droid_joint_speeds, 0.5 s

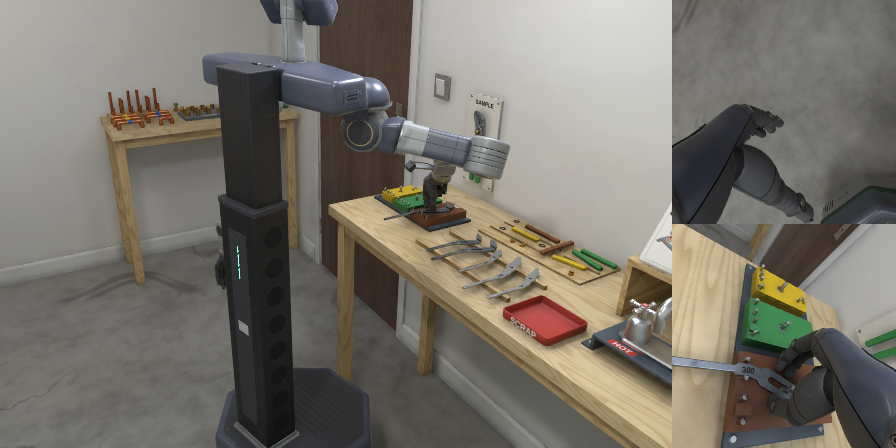R joints 61 80 -111 106 74 -35 -2, 450 -152 901, 3 -1 -100, 63 77 1, 30, tips 16 24 124, 23 69 125, 6 68 125, -10 41 61, -21 39 55. L joints 90 11 -5 32 2 -35 -7, 107 468 496, -9 -47 -88, -15 -87 48, 96, tips 15 12 123, 21 -106 124, 4 -106 125, -13 -107 122, -28 -104 102. Torso joints 614. Base. Camera -948 -1185 1612, 63 66 -41, 72 -69 0

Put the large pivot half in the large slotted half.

[0.54, 0.14, 0.20, 0.06, 0.86, -0.28, -1.12, 0.74, 0.001, -0.001, 0.002, 0.000, -0.001, 0.002, 0.000, 0.000, 0.002, 0.000, 0.001, -0.001, -0.001, 0.001, -0.001, 0.00, 0.01, 0.00, -0.02, 0.00, 0.01, 0.00, 0.00, 0.000, 0.000, 0.000, 0.000, 0.000, 0.000, 0.000, 0.000, 0.000, 0.000, 0.000, 0.000, 0.000, 0.000, 0.000, 0.002, 0.000, 0.000, 0.000]
